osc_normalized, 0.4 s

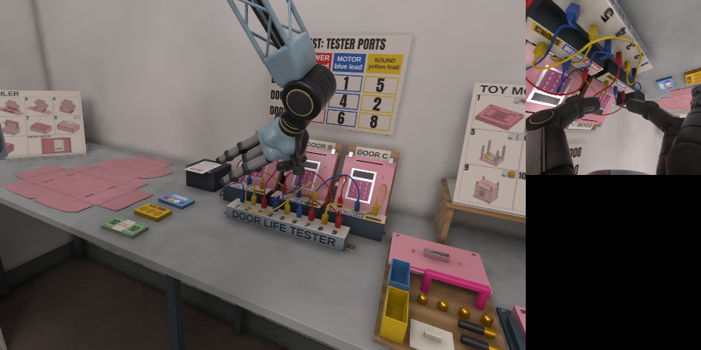R 601 523 152, -6 64 -77, -100 -9 0, 40, tips 0 -32 157, 30 125 156, 0 31 160, -30 125 157. Base. Camera 375 -188 402, 27 90 -34, 96 -27 5

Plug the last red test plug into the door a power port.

[0.071, -0.028, 0.024, 0.069, -0.007, -0.440, 0.47, 0.000, 0.000, 0.000, 0.000, 0.000, 0.000, 0.000, 0.000, 0.000, 0.000, 0.000, 0.000, 0.000, 0.000, 0.000]
